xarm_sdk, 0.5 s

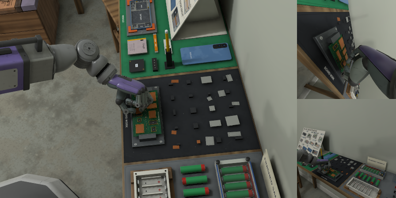R 615 -14 33, -9 -61 -79, 98 -21 4, 0, tips 17 37 104, 19 60 104, 7 33 76, -8 29 69, -17 31 61. Base. Camera 553 -608 908, 10 58 -81, 95 -30 -10
arm.set_servo_cartesian([614.8, -14.1, 33.3, 176.9, 37.9, 76.1])
arm.set_gripper_position(0)
arm.move_thumb(17.5, 36.9, 103.7)
arm.move_index(19.1, 59.8, 104.2)
arm.move_middle(6.9, 32.8, 75.5)
arm.move_ring(-7.8, 29.3, 68.9)
arm.move_little(-16.8, 30.9, 61.3)
base.move(0.0, 0.0, 0.0)

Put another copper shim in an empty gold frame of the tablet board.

arm.set_servo_cartesian([614.6, -13.5, 25.5, 177.4, 38.1, 75.8])
arm.move_thumb(17.7, 39.7, 102.6)
arm.move_index(18.8, 57.2, 103.1)
arm.move_middle(6.9, 33.8, 77.5)
arm.move_ring(-8.8, 29.3, 68.9)
arm.move_little(-16.8, 30.9, 63.3)
base.move(0.2, 0.0, 0.0)
